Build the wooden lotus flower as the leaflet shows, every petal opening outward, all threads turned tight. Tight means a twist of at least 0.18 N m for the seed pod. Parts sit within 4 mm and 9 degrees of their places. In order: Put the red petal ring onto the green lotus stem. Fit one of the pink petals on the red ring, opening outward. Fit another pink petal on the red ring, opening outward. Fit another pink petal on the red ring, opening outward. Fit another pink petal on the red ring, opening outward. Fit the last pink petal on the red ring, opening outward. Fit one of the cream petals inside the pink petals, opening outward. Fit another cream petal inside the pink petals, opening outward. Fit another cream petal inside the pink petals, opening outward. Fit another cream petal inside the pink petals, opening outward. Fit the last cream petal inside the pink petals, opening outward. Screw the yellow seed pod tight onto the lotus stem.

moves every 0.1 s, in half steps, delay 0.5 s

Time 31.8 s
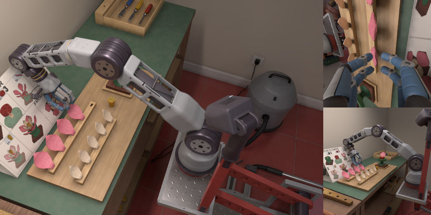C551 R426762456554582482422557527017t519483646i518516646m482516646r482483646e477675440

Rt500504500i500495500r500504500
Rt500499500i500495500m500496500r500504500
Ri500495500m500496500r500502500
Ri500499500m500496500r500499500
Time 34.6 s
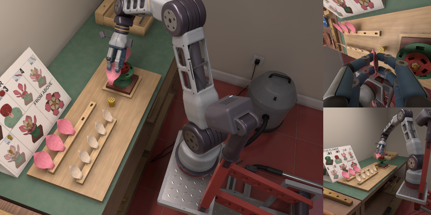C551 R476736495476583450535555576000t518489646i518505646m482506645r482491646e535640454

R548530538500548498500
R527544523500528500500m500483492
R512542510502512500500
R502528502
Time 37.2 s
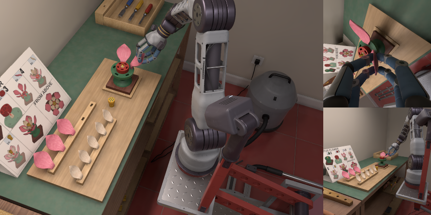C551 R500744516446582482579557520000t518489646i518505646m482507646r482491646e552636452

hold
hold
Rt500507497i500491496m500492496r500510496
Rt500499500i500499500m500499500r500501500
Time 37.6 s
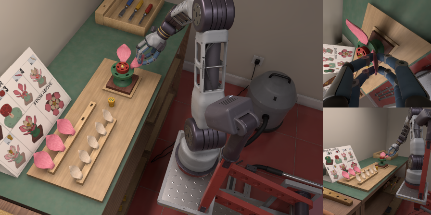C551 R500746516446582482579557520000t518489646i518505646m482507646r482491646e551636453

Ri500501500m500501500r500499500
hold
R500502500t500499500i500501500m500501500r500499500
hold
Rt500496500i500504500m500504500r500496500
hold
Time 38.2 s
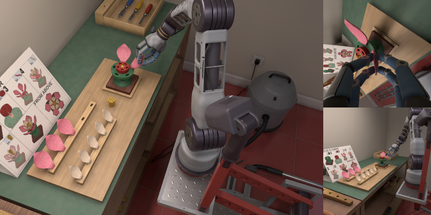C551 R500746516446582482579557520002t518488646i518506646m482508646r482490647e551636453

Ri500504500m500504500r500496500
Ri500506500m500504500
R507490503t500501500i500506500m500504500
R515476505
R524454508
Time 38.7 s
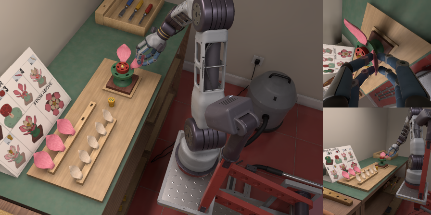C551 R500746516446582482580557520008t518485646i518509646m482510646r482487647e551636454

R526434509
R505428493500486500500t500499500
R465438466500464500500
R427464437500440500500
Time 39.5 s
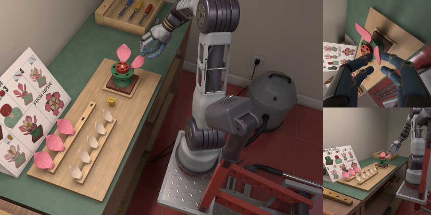C551 R503733516447582479578557525017t518484646i518516646m482516646r482484647e553634447

R393524410498416502500
R393524408500416500500
R395524406500416502500
R393524406498416502500
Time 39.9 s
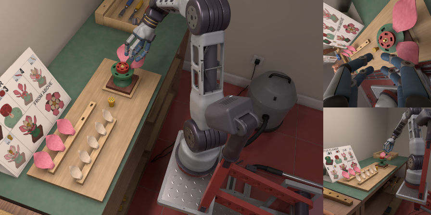C551 R485731499465583456555556562017t518483646i518516646m482516646r482484647e541636450

R393522406498416502500
R393524406498416500500
R392524405498416500500
R394526404498416502500
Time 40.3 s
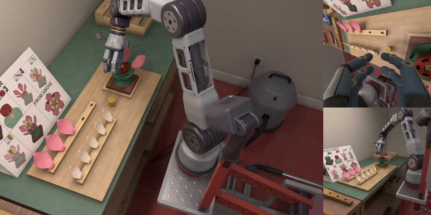C551 R464736480495582444511556582017t518483646i518516646m482516646r482484647e522643452

R396524404498416502500
R406528414500426500500
R423534429500440500500
R445538447498456500500
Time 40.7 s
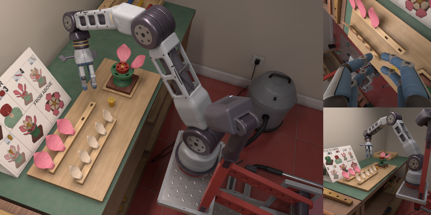C551 R444741461527582450463557573017t518483646i518516646m482516646r482484647e499655446

R463544464498470502500
R478546480500482502500
R490544490500492500500
R495534497500496500500
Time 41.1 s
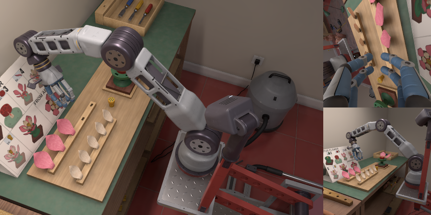C551 R424746444550582471430557542017t518483646i518516646m482516646r482484647e479670435

R498518500
hold
R500500500
hold
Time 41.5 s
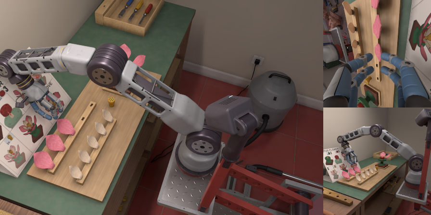C551 R418755437554582481423557527017t518483646i518516646m482516646r482484647e473677430

hold
hold
hold
hold
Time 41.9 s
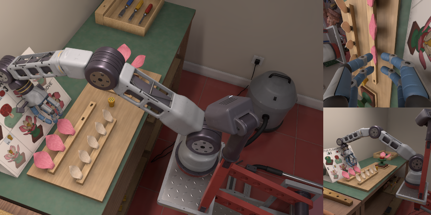C551 R417758437554582481422557526017t518483646i518516646m482516646r482484647e472678430

hold
R507512497
R515522493
R521530492
R521532492t500501500i500499500m500499500r500502500
R521530494t500504500i500495500m500496500r500506500
R517524495
R509514496t500504500i500495500m500496500r500506499
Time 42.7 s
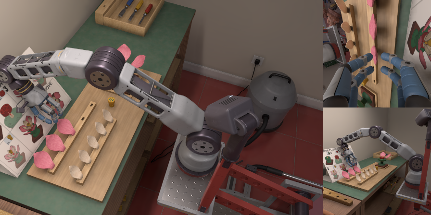C551 R418760437554582481422557527017t518483646i518516646m482516646r482484647e473677430

Rt500504500i500495500m500496500r500506499
Rt500504500i500495500m500496500r500501499
Rt500502500i500495500m500496500
Rt500499500i500495500m500496500
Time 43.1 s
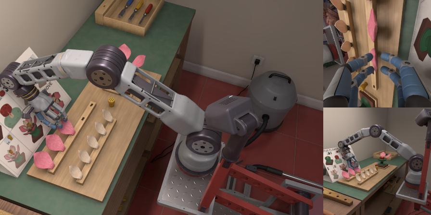C551 R422766435554582481422557527013t518485646i518514647m482514646r482487647e474675430

Ri500499500m500496500
Rt500501500i500498499m500498500
R500494502t500507498i500492496m500494497r500508497
R500482502t500512495i500484492m500487493r500516493
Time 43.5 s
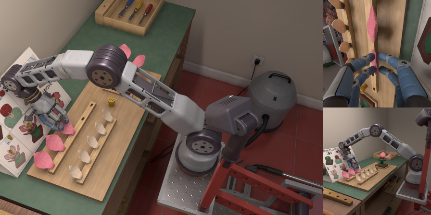C551 R423767435554582481422557527004t518489647i518509647m482510646r482489647e474675429

R500466500t500515493i500480489m500482490r500520490
R498454500r500519491
R505444517t500513494
R519438547i500481490
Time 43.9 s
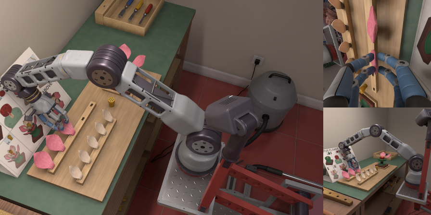C551 R423767435554582481422557527003t518488647i518507647m482508647r482488647e474675430

R536442581500502500500
R547454605502502500500
R553464620
R555466626502500498500
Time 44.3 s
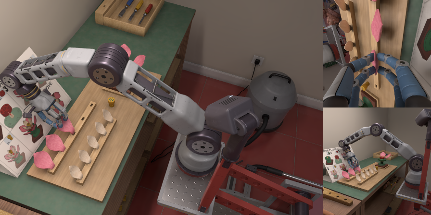C551 R423760435554582481422557527000t518490646i518506646m482506646r482490646e476672429

R555468626
R555468626502502500500
R555468626
R555468626
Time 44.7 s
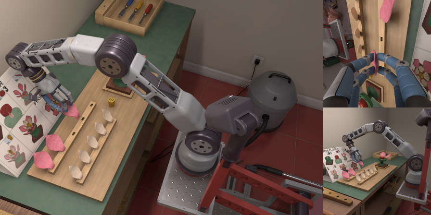C551 R430749452553582481422557528000t518490646i518506646m482506646r482490646e483666438

R554470624502500498500
R554472624504500497500
R550480615
R543492598
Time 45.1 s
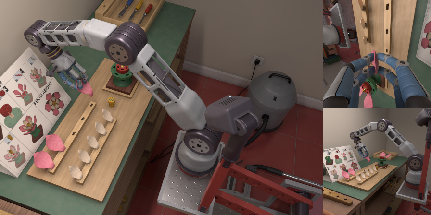C551 R441743478553582481423557529000t518490646i518506646m482506646r482490646e490664450

R530510570
R516526542502500500500
R507528517
hold
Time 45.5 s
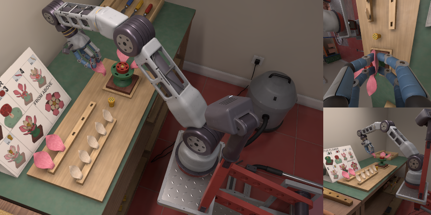C551 R452737503554582481423557530000t518490646i518506646m482506646r482490646e495667461

R500504500
R500500500
hold
hold
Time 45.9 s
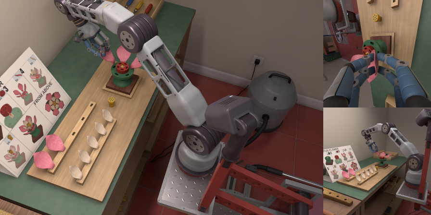C551 R458739515554582482423557530000t518490646i518506646m482506646r482490646e496671467

hold
hold
hold
hold
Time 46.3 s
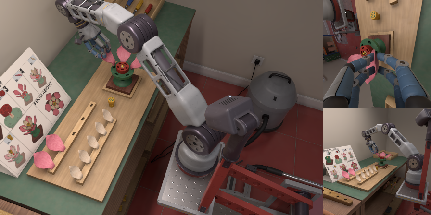C551 R458740516554582482423557530000t518490646i518506646m482506646r482490646e496671467

R500502500498500500500
R502506500494496503500
R504510499495496505500
R504512499495496505500
R500512500
R500512500
R500512500
R500512500
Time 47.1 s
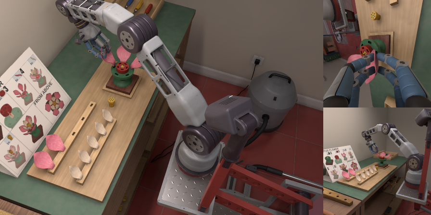C551 R458741516553583481422556528000t518490646i518506646m482506646r482490646e496670467

R500512500
R500512500
R500510500
Ri500482491
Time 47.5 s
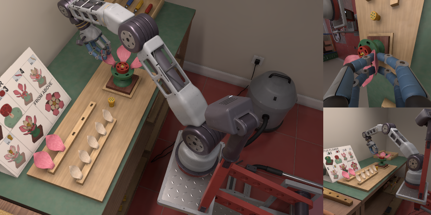C551 R459744515552583480421556526000t518490646i518506646m482506645r482490646e496671467

hold
hold
Rt500507497i500491496m500491496r500509496
Rt500499500i500499500m500499500r500501500
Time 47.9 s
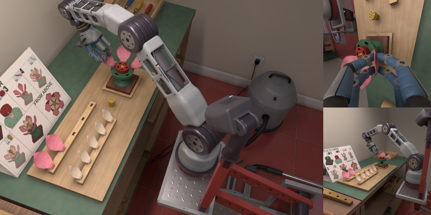C551 R459746515552583480421556526000t518490646i518506646m482506645r482490646e496671468

Ri500501500m500501500r500499500
hold
Rt500499500i500501500m500501500r500500499
Rr500499500
Rt500495500i500505500m500505500r500495500
Ri500508500m500508500r500493501
Rr500495500
Rt500499500r500499500
R494492503r500501500
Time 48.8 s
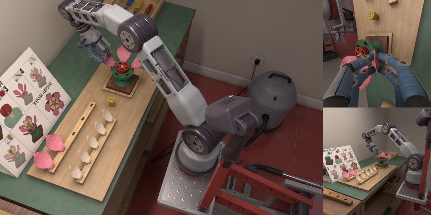C551 R459746515552583480421556526005t518488647i518508647m482509646r482488646e496671468

R485476507
R477456506
R472440503
R466444474
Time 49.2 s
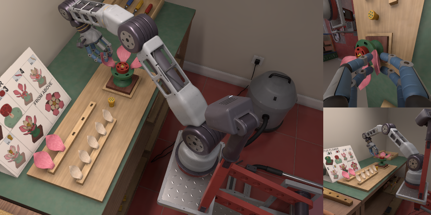C551 R459746515552583480421556526016t518483646i518516647m482516646r482483646e496671468

R456470429
R448498388
R445514374
R447516372
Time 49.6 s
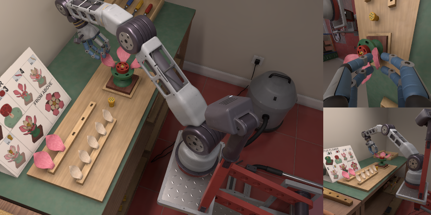C551 R454737516552583480421555526017t518483647i518516647m482516646r482484646e494674468

R447518374
R447518374500502498500
R445518374
R445518374
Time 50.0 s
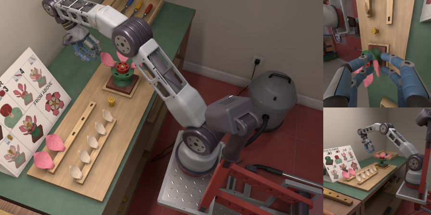C551 R445736498552583481421556526017t518483647i518516647m482516646r482484646e491669458

R447518374500500500500
R447518374
R445518374
R445518374
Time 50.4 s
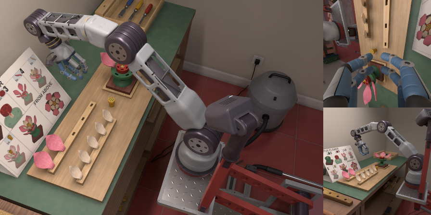C551 R434739473553583481422556527017t518483647i518516647m482516646r482484646e485667446

R446520376
R452524389
R462530409500500498500
R473536434
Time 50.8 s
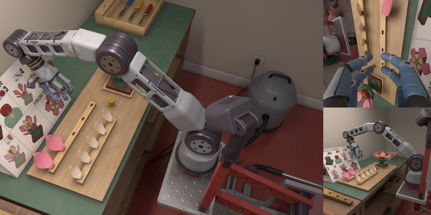C551 R423743447553583482422556527017t518483647i518516647m482516646r482484646e479669434

R479542455
R487544474
R493542487
R499532494
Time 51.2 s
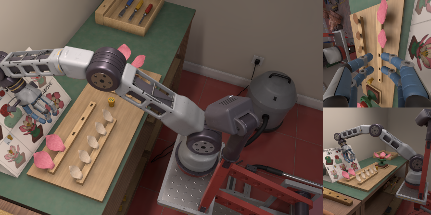C551 R414748425554582482422557527017t518483647i518516647m482516646r482484646e472676424

R500516498
R500504500
hold
hold
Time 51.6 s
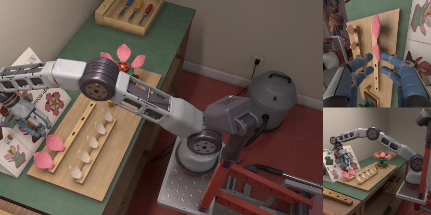C551 R411756418554582482423557527017t518483647i518516647m482516646r482484646e469682421

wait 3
R507510497
R515522493
R521530492
R521532494t500502500i500498500m500499500r500501500
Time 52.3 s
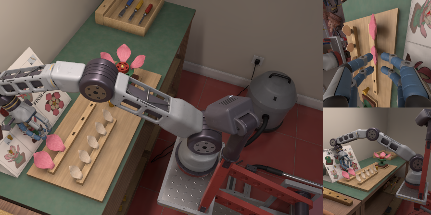C551 R411758418554582481422557527017t518483647i518516647m482516646r482484646e468682421

R521530494t500505500i500495500m500496500r500504500
R517526495i500495500
R509514496t500505500i500495500m500496500r500504500
Rt500505500i500495500m500496500r500504500
Rt501500500i500495500m500496500r500504500
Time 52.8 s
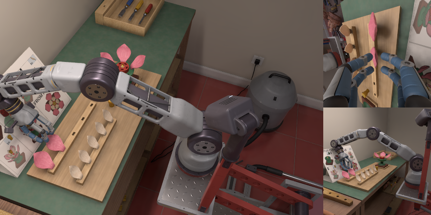C551 R414763417554582481422557527017t518483647i518516647m482516646r482484646e469680420

Ri500495500m500496500r500505500
Ri500495500m500496501r500499500
Ri500499500m500496501
Ri500500499m500495500r500500499
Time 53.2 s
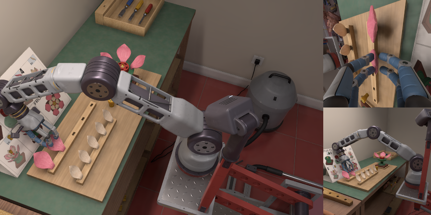C551 R417767416554582481422557527006t518488647i518511647m482512646r482487646e470679420

Rt499506498i500491496m500494496r500511496
R500498500t499511495i500484492m500487492r500518492
R500488500t500515493i500479489m500483489r500523489
R498476500m500482490r500521490
